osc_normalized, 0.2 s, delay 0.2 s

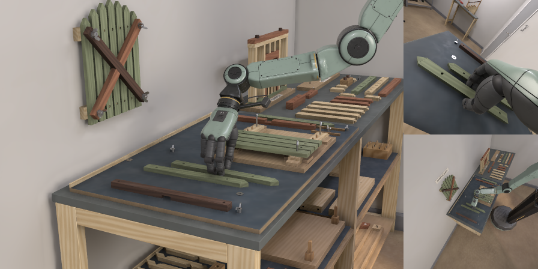R 570 291 32, 0 5 -100, 6 100 5, 35, tips 20 30 148, 31 84 150, 8 83 150, -13 48 80. Base. Camera -33 1626 580, 43 -86 -29, -90 -44 -2

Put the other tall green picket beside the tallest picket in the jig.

[0.001, 0.002, -0.006, -0.005, 0.001, 0.000, 0.39, 0.000, 0.000, 0.000, 0.000, 0.000, 0.000, 0.000, 0.000, 0.000, 0.000, 0.000, 0.000, 0.000, 0.000, 0.000]
